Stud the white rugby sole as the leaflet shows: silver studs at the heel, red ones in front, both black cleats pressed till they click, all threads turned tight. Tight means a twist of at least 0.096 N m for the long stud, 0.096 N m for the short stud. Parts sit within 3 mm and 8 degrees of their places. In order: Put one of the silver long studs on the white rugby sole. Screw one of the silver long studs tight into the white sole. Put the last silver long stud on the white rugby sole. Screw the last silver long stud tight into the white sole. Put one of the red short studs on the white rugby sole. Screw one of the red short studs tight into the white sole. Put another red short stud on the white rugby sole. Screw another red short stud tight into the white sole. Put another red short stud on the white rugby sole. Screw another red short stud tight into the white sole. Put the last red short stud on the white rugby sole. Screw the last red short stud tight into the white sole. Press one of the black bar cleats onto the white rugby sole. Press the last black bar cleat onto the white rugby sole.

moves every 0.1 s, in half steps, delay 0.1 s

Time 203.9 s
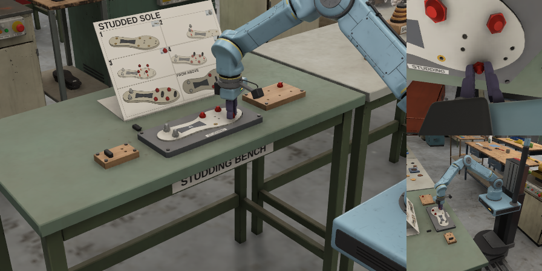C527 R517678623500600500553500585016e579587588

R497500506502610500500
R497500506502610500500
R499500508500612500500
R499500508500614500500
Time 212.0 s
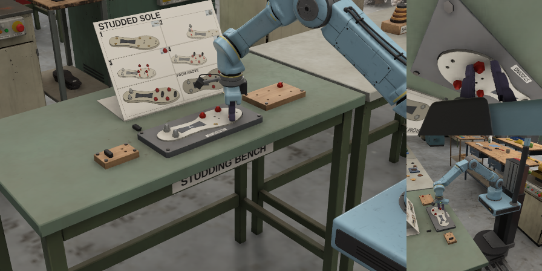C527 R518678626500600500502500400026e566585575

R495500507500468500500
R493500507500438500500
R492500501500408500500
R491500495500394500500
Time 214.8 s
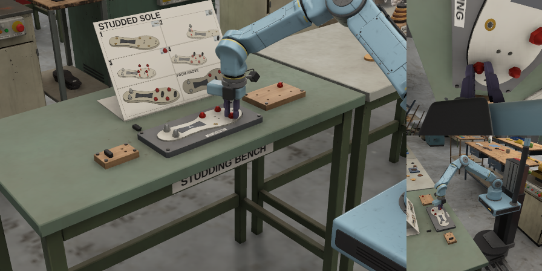C527 R520678623500600500413500549016e588592597

R498500498500550500500
R495500494500582500500
R493500495500596500500e487492487
R494500497500598500500
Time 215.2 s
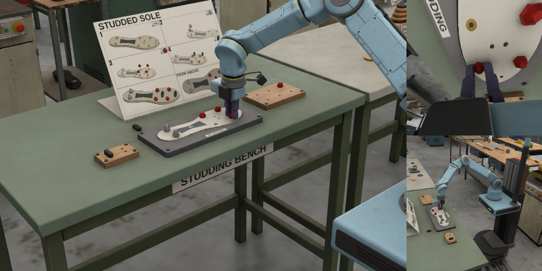C527 R519678623500600500442500581016e586590595

R494500499500600500500
R492500499500604500500
R492500499500606502500
R492500501500608502500
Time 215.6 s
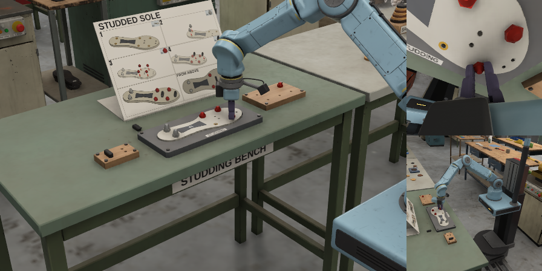C527 R518678622500600500516500599016e582589592

R492500503500610500500
R494500505500610500500
R495500507500610500500e482498486
R497500506500610500500
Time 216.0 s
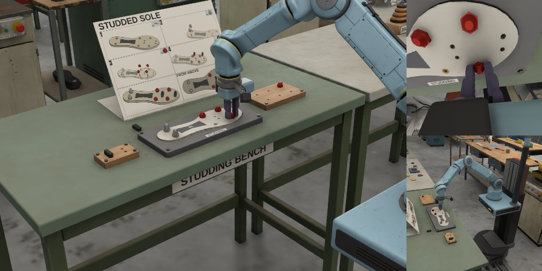C527 R516678623500600500585500553016e577587587

R497500506500610502500
R499500508500614500500
R501500508500616500500
R503500506500614502500
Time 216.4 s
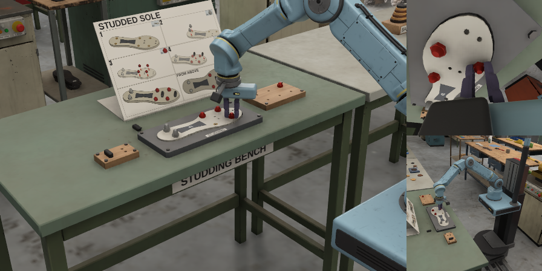C527 R516678625500600500592500460016e571586581

R505500506500614500500
R505500506500616500500e482498480
R504500504500608500500
R504500502500590500500
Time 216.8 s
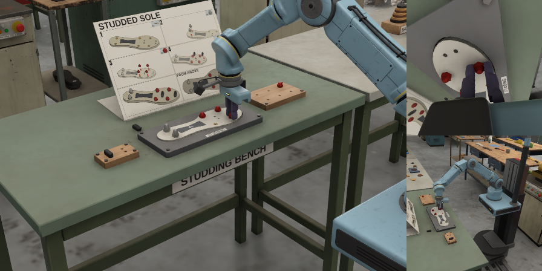C527 R517678626500600499530499405016e567586577

R502500502502562500500
R500500500502528500500
hold
hold
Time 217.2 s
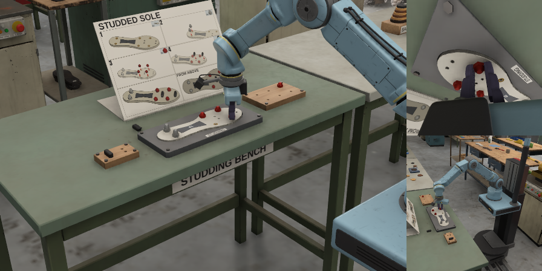C527 R518678626500600500501500400016e565585574

R500500500500498502510
hold
hold
R500500500
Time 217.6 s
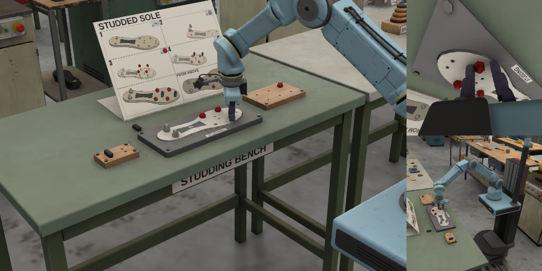C527 R518678626500600500502500400026e566585575

R500500500500496500500
R498500504500480500500
R495500507500460500500
R492500505500428498500
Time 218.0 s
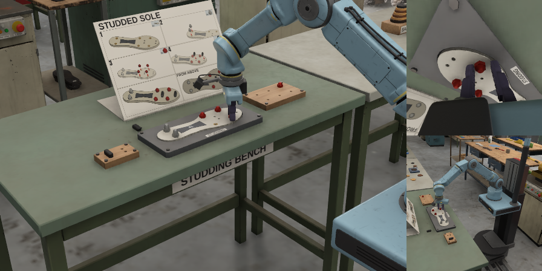C527 R517678627499600500512500401026e566585575

R492500499500402498500
R491500495500390500500e523506526
R491500491500388500500e525504526
R493500491500390500500
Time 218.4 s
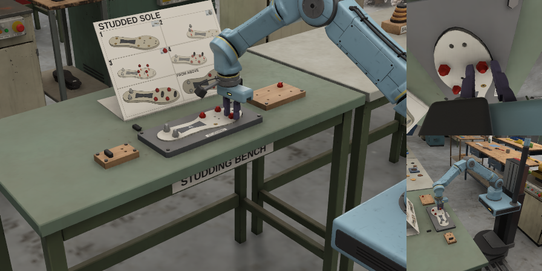C527 R516678626500600500576500435026e569587580

R495500488500388500500
R499500488500390500500
R501500488500390500500
R503500490500388498500
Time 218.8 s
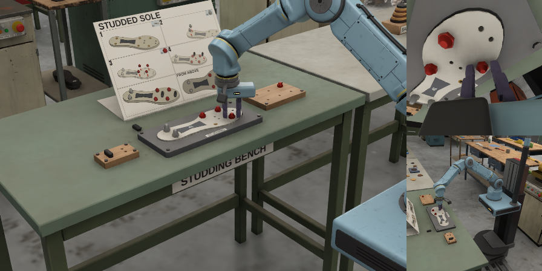C527 R515678624500600500599500515026e574587584

R505500489500388498500
R507500491500388500500e528502523
R511500493500388500500
R512502495500392500500
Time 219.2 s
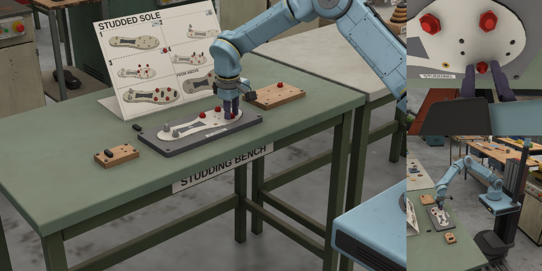C527 R516678622500600500554500584026e579587588

R510502497500394500500
R512500501500394500500
R512500503500394500500
R510500503500396500500e524512522
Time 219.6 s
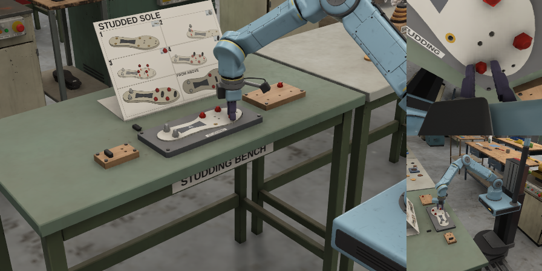C527 R519678621500600500465500594026e585589593

R509500505500398500500e525516526
R505500508500412500500e520518524
R499500508500436500474e510518517
R497500506500464500500
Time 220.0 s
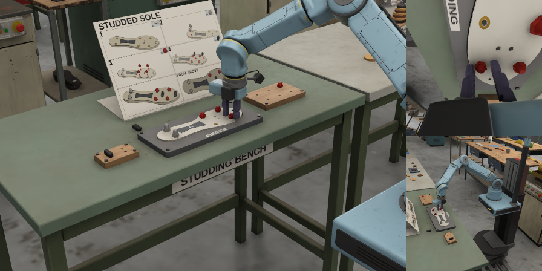C527 R520678623500600500416500554024e589592598

R498500504
R498500502500498500500
hold
hold
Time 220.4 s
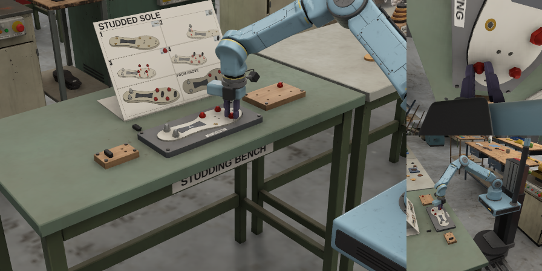C527 R520678623500600500413500548016e589593598

hold
R498500498500528500500e488486485
R498500496500570500500
R495500494500594500500
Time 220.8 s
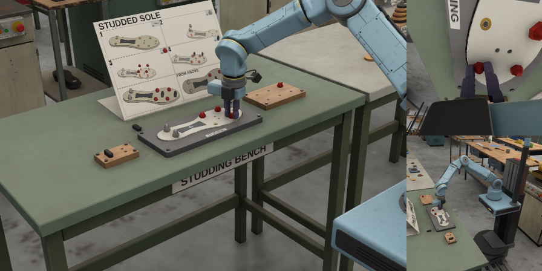C527 R519678623500600500428500569016e587591596

R494500497500600500500
R494500497500602500500
R492500499500604500500
R492500499500608500500
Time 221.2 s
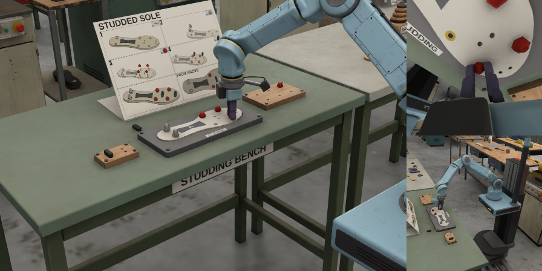C527 R518678622500600500487500599016e584589593

R492500501500608502500
R492500503500606500500
R494500505500608500500
R495500507500612500500
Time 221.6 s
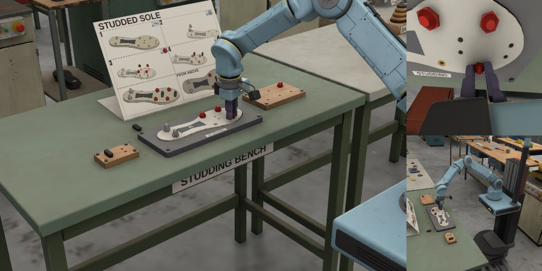C527 R516679623500600500572500570016e577587587

R497500506500612500500e480498482
R497498506500612500500
R499498506500612500500
R499500508500612500500
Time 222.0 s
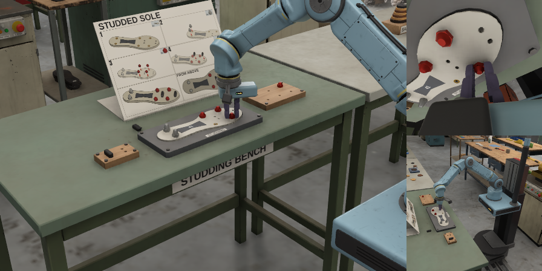C527 R516679624500600500600500502016e574586583

R501500508500612500500
R503500506500612500500
R504500504500614500500e484496479
R504500504500608500500
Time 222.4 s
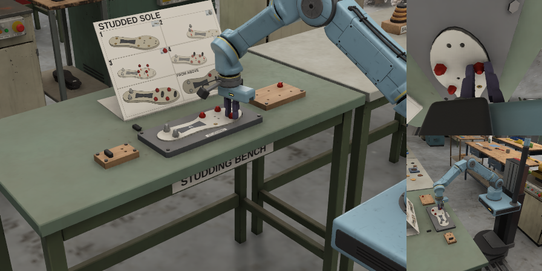C527 R517679626500600500558500419016e568586577

R504500502500590500500
R502500502502568500500
R502500500502548500500
R500500500500534502500
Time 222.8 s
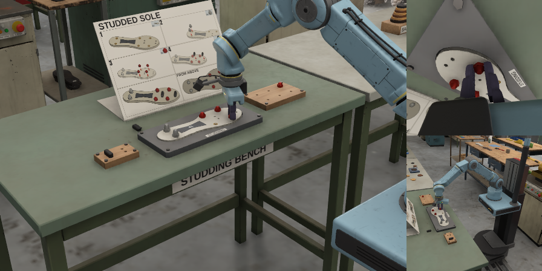C527 R518679626500600500511500401016e565586574

R500498500500518502500
R498498500500506500500
hold
hold
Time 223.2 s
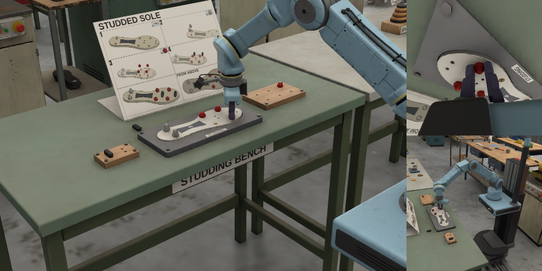C527 R518678626500600500499500400016e564586573

R498500500500500502510
hold
hold
hold
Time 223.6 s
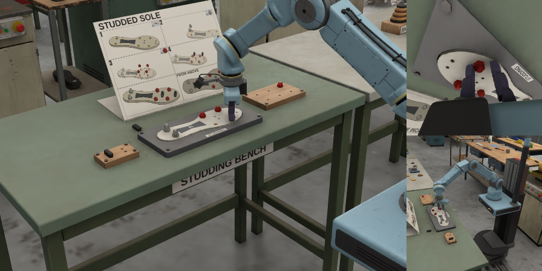C527 R518678626499600500499500400026e564586573

hold
R502500504
R501498508
hold
hold
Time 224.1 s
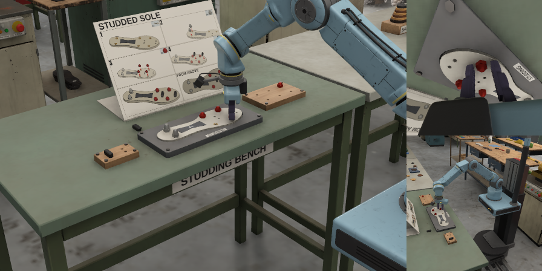C527 R518678627499600500499500400026e564586574

hold
R500492500
R500482500
R500468500504492502500
R503460506509482505500
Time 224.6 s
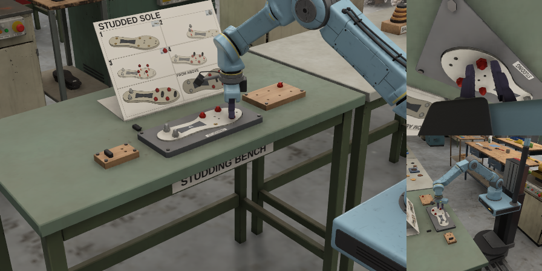C527 R518675627499600500500500400026e565584573

R514458523515466513500
R528464541524448516500
R538470559531430511500
R543478566539418506500e571472529
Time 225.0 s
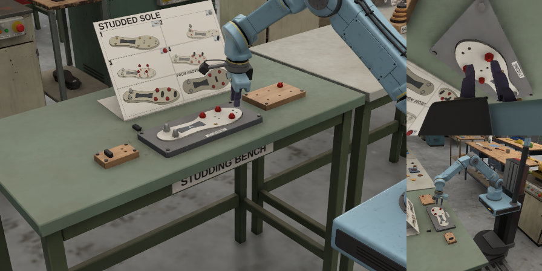C527 R521668632490599511525513404026e572577573

R547488572542412498500
R551494571541410488500
R549498569536412478500
R551502571533412471500
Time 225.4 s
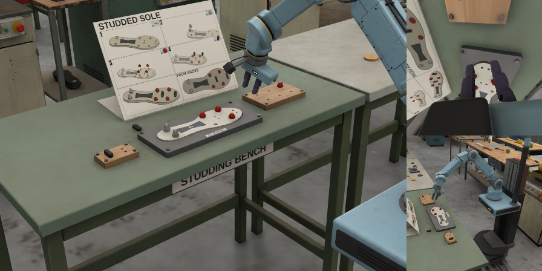C527 R531664647478593529577535446026e587573580

R553502569529414465500
R553504567522416462500
R548506562513422465500e552536557
R546508558505428465500e548542556
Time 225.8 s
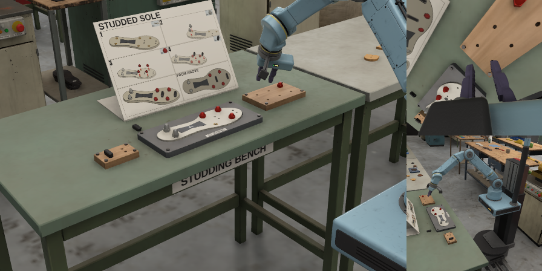C527 R544665664481592534597513521026e600579593

R543508550499434466500e533546549
R534510539491438471500e519552544
R532512535487440473500
R529514533483442476500
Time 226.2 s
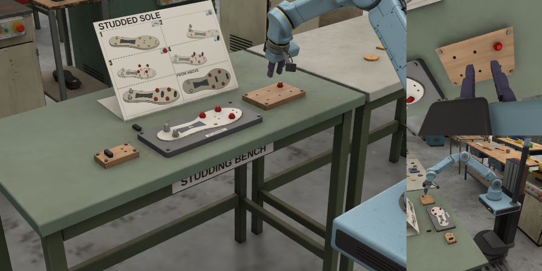C527 R553667674488597523576494565026e605591603

R523518526480448480500
R520522522476452482500
R513520513480464486500
R504518504487476493500
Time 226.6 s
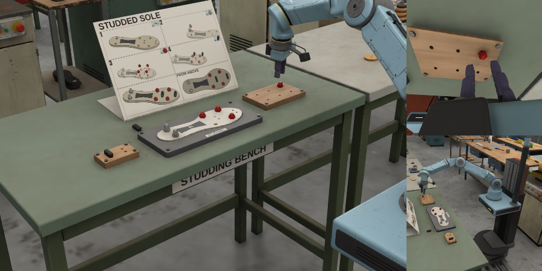C527 R558671680498600504545497589026e600606610

R500510500494488497500
R500504500
hold
R502498500
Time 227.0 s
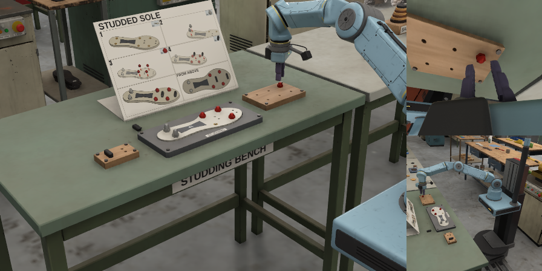C527 R558673680500600500538500593026e599609611

hold
hold
R502508500500502500500
R502518502500504500500
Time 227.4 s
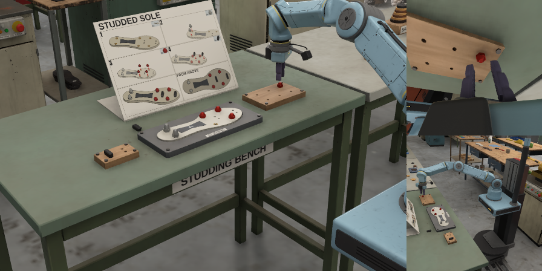C527 R558673680500600500538500592026e599609610

R502526502
R500526500
R500520502
R503514506
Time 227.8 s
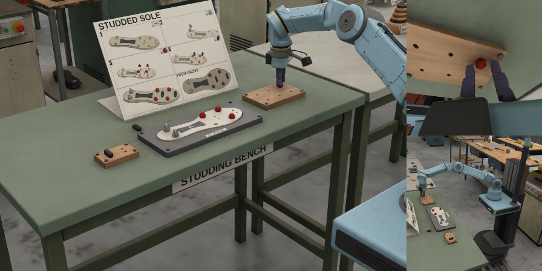C527 R559678680500600500540500592026e599610611

R502508504
R500502502
hold
R500500500500500500474
R500500500
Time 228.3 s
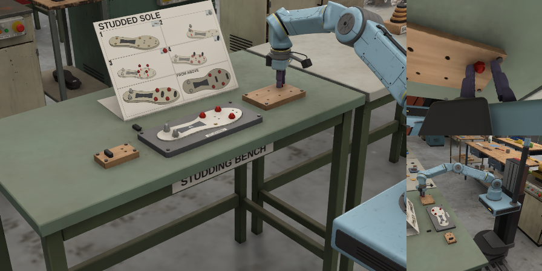C527 R559680681500600500540500592026e599612612

hold
hold
hold
hold
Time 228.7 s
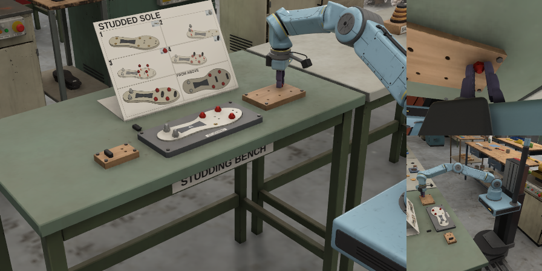C527 R559680681500600500540500592016e599612612

hold
hold
R500488500
R498474498
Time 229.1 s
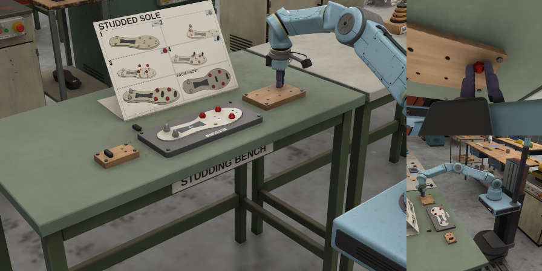C527 R559679681500600500540500592016e599612612

R491458489500494500500
R481448474500486500500
R463450447500476500500
R446462427500464500500
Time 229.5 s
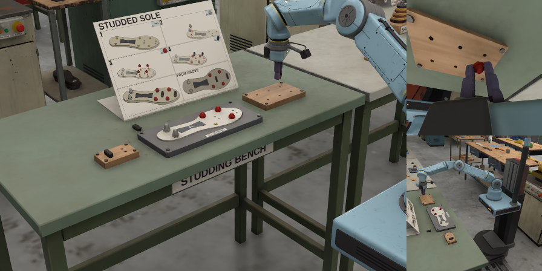C527 R556670677500600500533500594016e599606609

R437478414500454500500e495444470
R433490408500446500500e493456475
R433496408500442500500
R430498406498440500500
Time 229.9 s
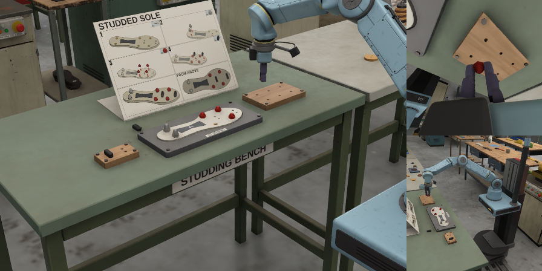C527 R542666658500600500496500600016e598594603

R433500408498442500500
R431500410500442500500
R433500410500442500500
R433502410500442500500
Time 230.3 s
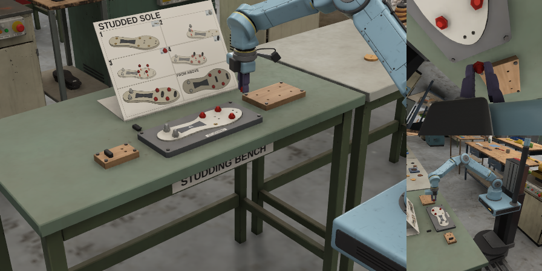C527 R524665635500600500448500585016e590588595

R433508414500442500500
R436516420500444500500e465510487
R449524435500452500500
R463530453500460500500
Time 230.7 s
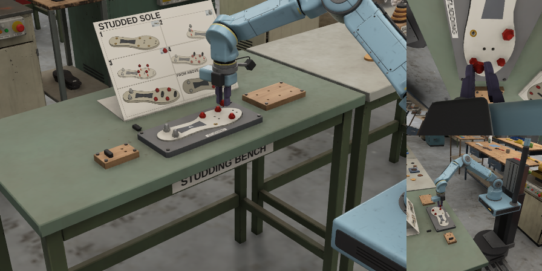C527 R512668619500600500420500560016e584588592

R479532474498472500500
R491528489498484500500
R498514498500492500500
hold
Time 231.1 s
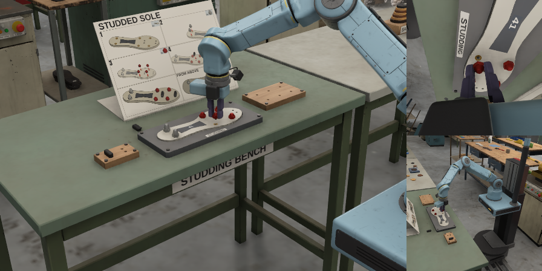C527 R508674614500600500410500543016e580592593

R500500500
hold
R500502500
R500504500
R500508500
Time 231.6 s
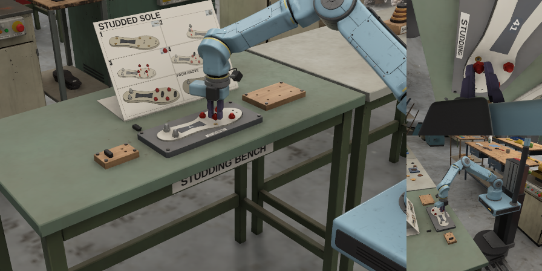C527 R508675614500600500410500543016e580592593

R500510498
R500512500
R500510500
R500508500
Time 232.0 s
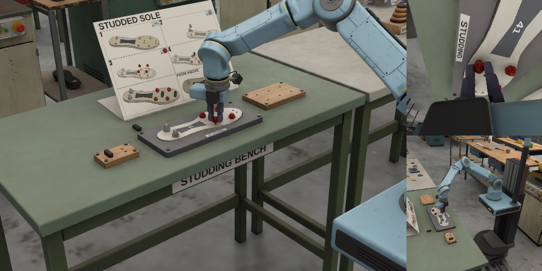C527 R508677614500600500410500543016e579593593

R500506500
R500506500
hold
R500502500500500500500
hold
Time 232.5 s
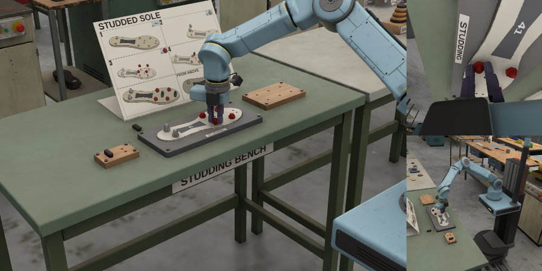C527 R508678614500600500410500543016e579593593

hold
R500502498500538500500
R498502496500578500500
R495502494500596500500e489492487
R496502496500600500500
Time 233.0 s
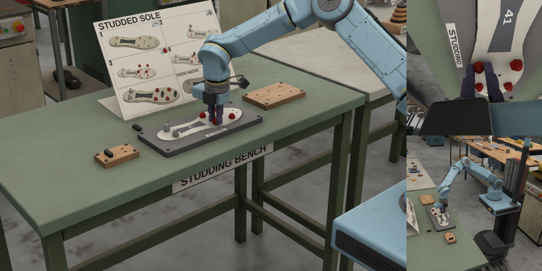C527 R507678613500600500440500580016e578592591

R494502497500602500500
R494502499500604500500
R492502499500604500500
R492502501500606500500
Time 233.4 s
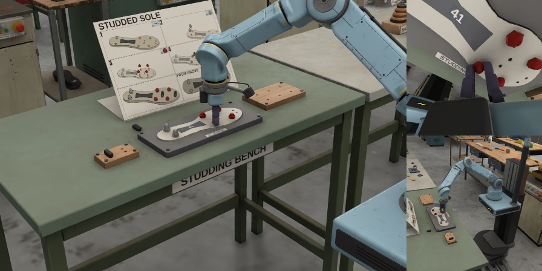C527 R506678613500600500504500600016e575590588

R492502503500606500500e484496481
R494502505502608500500e484498483
R494502505502610500500
R497502506500610500500
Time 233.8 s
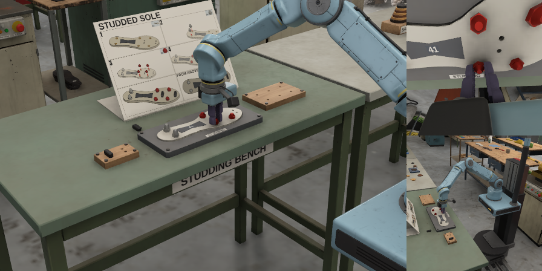C527 R505678613500600500576500565016e571589584

R497502506500612500500
R499502508500612500500
R501502508500610500500
R503502508500612500500
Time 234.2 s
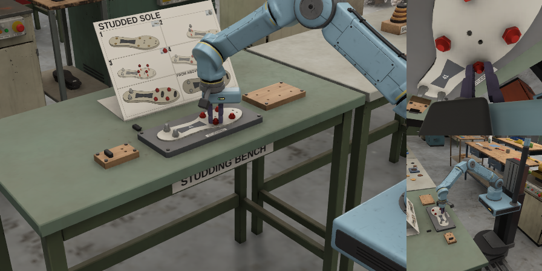C527 R504678615500600500599500486016e567589579

R503502508500614500500e486498481
R505502506502616500500e486496481
R507502505502614500500
R506502503500600500500
